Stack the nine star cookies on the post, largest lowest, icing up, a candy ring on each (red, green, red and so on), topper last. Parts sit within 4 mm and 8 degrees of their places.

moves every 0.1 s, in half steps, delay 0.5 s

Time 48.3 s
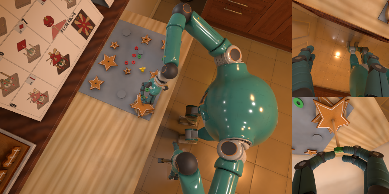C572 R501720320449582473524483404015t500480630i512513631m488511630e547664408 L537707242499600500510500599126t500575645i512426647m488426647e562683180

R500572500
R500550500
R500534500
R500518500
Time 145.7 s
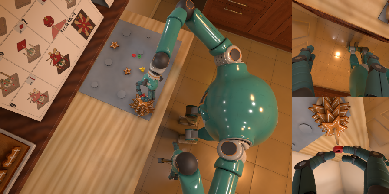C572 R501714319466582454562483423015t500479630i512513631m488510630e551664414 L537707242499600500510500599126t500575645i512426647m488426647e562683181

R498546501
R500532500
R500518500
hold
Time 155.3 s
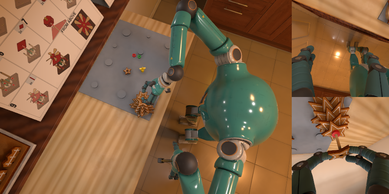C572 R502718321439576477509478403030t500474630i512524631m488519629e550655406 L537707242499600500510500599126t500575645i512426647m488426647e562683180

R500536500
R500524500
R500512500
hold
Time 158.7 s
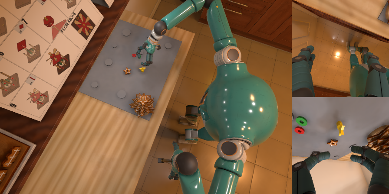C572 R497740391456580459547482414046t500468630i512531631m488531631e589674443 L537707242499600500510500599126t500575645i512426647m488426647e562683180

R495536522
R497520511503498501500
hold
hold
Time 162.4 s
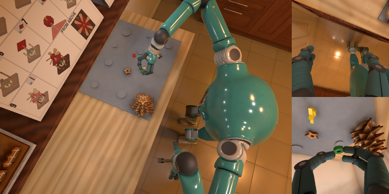C572 R500724358459582460550483415015t500480629i512514631m488511630e574664434 L537707242499600500510500599126t500575645i512426647m488426647e562683181

R498480421500504500500
R495496442
R495506458498502501500
R496508479
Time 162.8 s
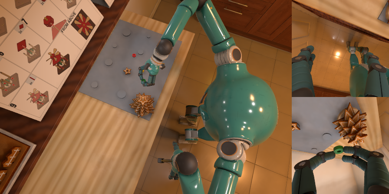C572 R501714337457582462547484413015t500480629i512514631m488511630e563655421 L537707242499600500510500599126t500575645i512426647m488426647e562683181

hold
hold
hold
hold
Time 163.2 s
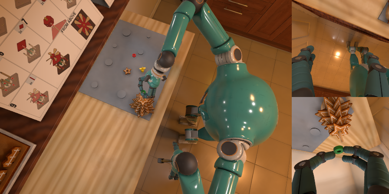C572 R500711321456582463544484412015t500480629i512514631m488511630e556651410 L537707242499600500510500599126t500575645i512426647m488426647e561683181

hold
hold
hold
R500514500
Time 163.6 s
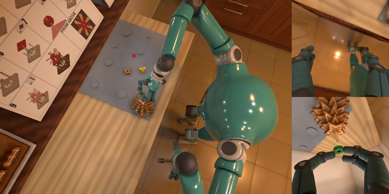C572 R500711320456582462544483412015t500480629i512514631m488511630e555651409 L537707242499600500510500599126t500575645i512426647m488426647e562683181

R501526497
R501528497
R500522500
R500524500
R500528500
R500534500
R501536502e493504493
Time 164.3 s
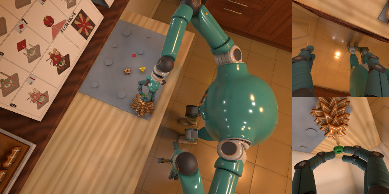C572 R500715319456582462544483412015t500480629i512514631m488511630e554652409 L537707242499600500510500599126t500575645i512426647m488426647e562683181

R501532502t500501500e494504494
R500520500e493508497
R500512500
hold
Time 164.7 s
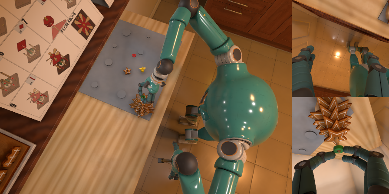C572 R500720319456582462544483412015t500480629i512514631m488511630e552655409 L537707242499600500510500599126t500575645i512426647m488426647e562683181

hold
R500502500i500497499
R498504501t500501500i500499500
R500498500t500499500i500501500m500501500
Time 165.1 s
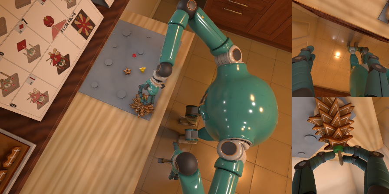C572 R500726319456582462544483412015t500480630i512514631m488511630e551656408 L537707242499600500510500599126t500575645i512426647m488426647e562683180

R503490501t500498500i500502500m500503500
R514482503502500499500t500496500i500504500m500504500
R527482509502498499500t500493499i500508499m500510500
R539488521502492499500t500494500i500510500m500512501
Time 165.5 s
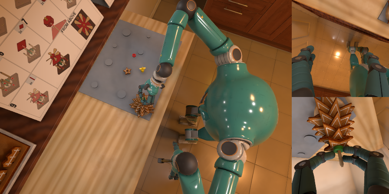C572 R500726320456582462544483412015t500480630i512514631m488511630e551656408 L537707242499600500510500599126t500575645i512426647m488426647e562683180

R544500534505488497500t500497500
R535512556507484496500i500505500
R520522577507482496500
R497530591507482496500t500501499e549528564
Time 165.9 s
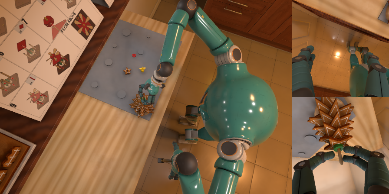C572 R502724320456582463544484412021t500477630i512516631m488514630e553654410 L537707242499600500510500599126t500575645i512426647m488426647e562683180

R481534594507484496500t500501500e543530554
R465536592507484496500e530534540
R453538588507482496500e517530527
R444542581507482496500e501534516
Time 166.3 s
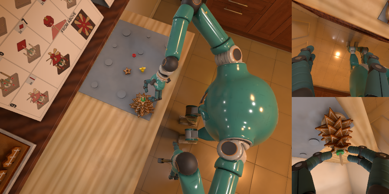C572 R510725329462584462552486416035t500473630i512525631m488524630e561657421 L537707242499600500510500599126t500575645i512426647m488426647e562683180

R438542578507482496500e490530506
R435546573508482497500
R433546567508482497500
R433550563508482497500
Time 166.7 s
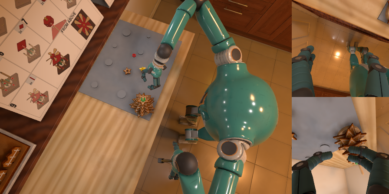C572 R506732349469587461562487422034t500474630i512525631m488525631e568664430 L537707242499600500510500599126t500575645i512426647m488426647e562683180

R434552557508482497500
R443548549508482497500
R455544537508484497500
R470538528506488499500
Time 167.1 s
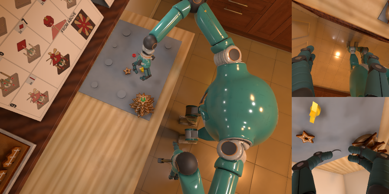C572 R493742366477589461571488431034t500474630i512525631m488525631e564671430 L537707242499600500510500599126t500575645i512426647m488426647e562683181

R481530519
R490516511e494504494
hold
R500498500500500500500
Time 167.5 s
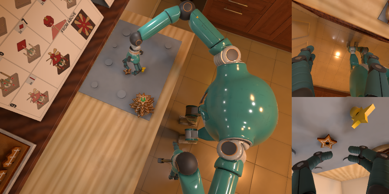C572 R480752377485592463580489440034t500474630i512525631m488525631e555680425 L537707242499600500510500599126t500575645i512426647m488426647e562683181

hold
hold
R497510499
R496520500
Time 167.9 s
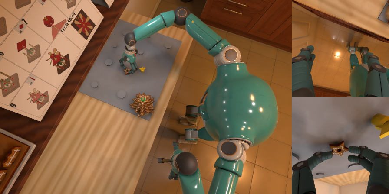C572 R476758381487593464582490443034t500474630i512526631m488525631e553682423 L537707242499600500510500599126t500575645i512426647m488426647e562683181

R497518499
R497510499
R500504500
hold
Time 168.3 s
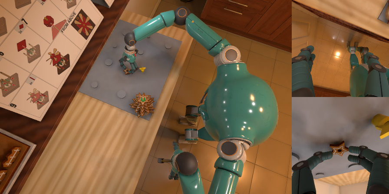C572 R476758381487592464582490443034t500474630i512526631m488525631e552683423 L537707242499600500510500599126t500575645i512426647m488426647e562683181

hold
hold
R501504502t500505500i500495500m500496501
R501506502
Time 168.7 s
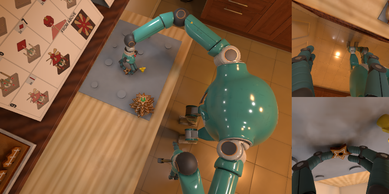C572 R476761380487592464582490444034t500474630i512526631m488525630e552685423 L537707242499600500510500599126t500575645i512426647m488426647e562683181

Rt500500499i500495500m500495501
Ri500495500m500496501
Ri500499500m500499501
Rt500502500i500498499
Rt500505499i500498498m500499500
hold
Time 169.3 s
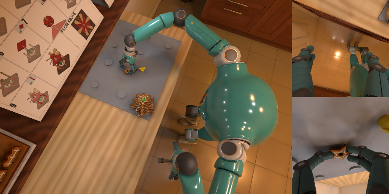C572 R476761381487592464582490443028t500477630i512522631m488521630e552685423 L537707242499600500510500599126t500575645i512426647m488426647e562683181

Rt500505499i500496499m500497500
Ri500496499
R500502500
R502494499t500504498i500495498m500500501
